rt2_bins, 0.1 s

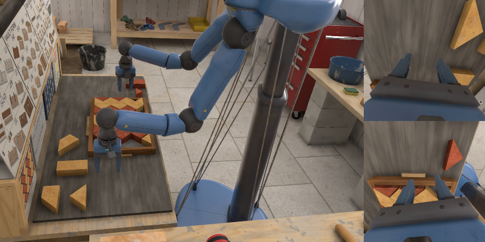R 598 -188 91, 0 0 -100, -85 -53 0, 51. L 473 443 91, 0 0 -100, 95 30 0, 66. Base. Camera 127 1392 971, 8 -84 -54, -98 -16 10

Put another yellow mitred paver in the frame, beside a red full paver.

0 128 128 128 128 128 128 116 128 128 128 128 128 128 75 128 138 119
